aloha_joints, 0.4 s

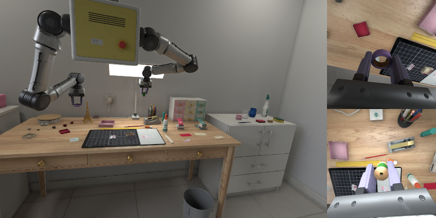R joints 38 72 -72 137 35 -70 70, 358 -306 1056, 38 0 -92, 1 -100 0, 27. L joints 1 19 -25 122 18 -113 34, 336 179 967, 0 1 -100, 1 -100 -1, 40. Torso joints 542. Base. Camera -936 52 1221, 90 -38 -22, -37 -93 7
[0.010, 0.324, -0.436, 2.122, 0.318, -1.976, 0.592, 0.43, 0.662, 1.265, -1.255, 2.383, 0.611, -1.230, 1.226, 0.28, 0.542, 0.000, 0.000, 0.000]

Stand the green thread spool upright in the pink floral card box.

[0.009, 0.323, -0.438, 2.122, 0.317, -1.977, 0.593, 0.38, 0.661, 1.267, -1.255, 2.384, 0.610, -1.228, 1.226, 0.23, 0.542, 0.013, 0.098, 0.083]
